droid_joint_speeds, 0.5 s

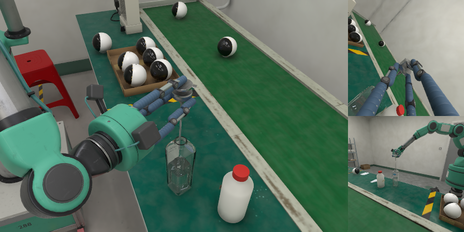R joints -21 38 36 57 81 96 -43, 675 567 336, -53 85 -4, -3 3 100, 41. Torso joints 100. Camera 1111 380 689, -70 28 -66, 36 93 1

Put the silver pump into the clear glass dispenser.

[0.00, 0.25, 0.04, -0.11, -0.02, -0.03, -0.17, 0.75, 0.000]
